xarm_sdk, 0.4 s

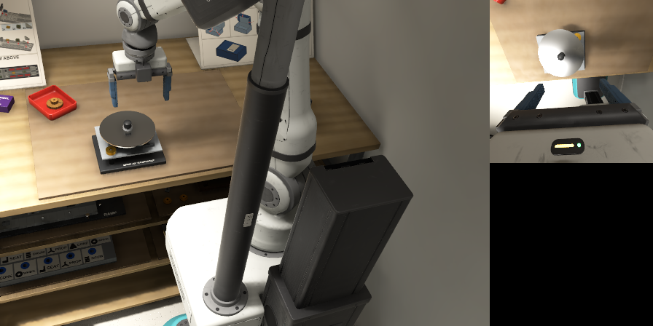R 402 214 222, 0 -1 -100, 1 -100 1, 110. Base. Camera -541 402 981, 63 -33 -70, -34 -93 13
arm.set_servo_cartesian([402.3, 214.3, 221.7, 179.6, 0.0, 0.5])
arm.set_gripper_position(848)
base.move(0.0, 0.0, 0.0)

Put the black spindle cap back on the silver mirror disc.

finish()
